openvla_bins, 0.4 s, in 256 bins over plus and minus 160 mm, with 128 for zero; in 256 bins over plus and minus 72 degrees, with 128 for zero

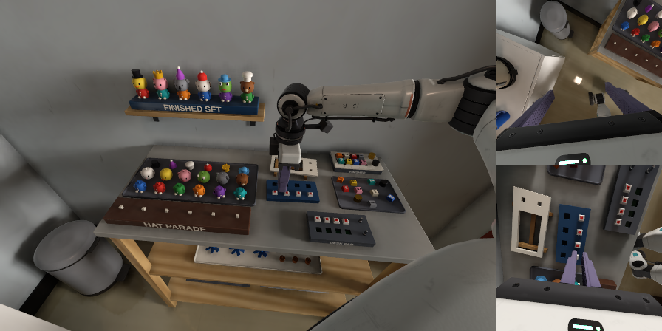R 99 58 618, 1 75 67, -7 66 -74, 13. L -475 48 254, 0 74 67, 88 -32 36, 128. Base. Head -29 42. Camera 518, 0 -74 -67

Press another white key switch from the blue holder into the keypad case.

119 131 138 128 128 128 26 128 128 128 128 128 128 255 128 128 128 128 128
